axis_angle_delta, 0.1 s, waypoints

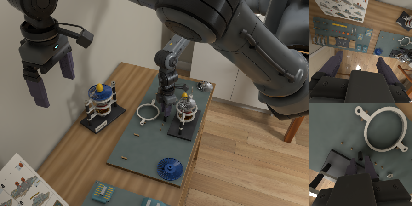R 423 -177 81, 0 0 -100, 70 -71 0, 24. L 540 374 625, 0 0 -100, 0 -100 0, 94. Base. Camera 180 779 1042, 22 -70 -68, -95 -32 3

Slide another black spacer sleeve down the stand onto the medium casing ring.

right position: -0.1 0.2 -2.2; rotation: -0.44 -0.13 0.89 0.2
left position: 0.0 0.0 0.1
base: 0.0 0.0 0.0
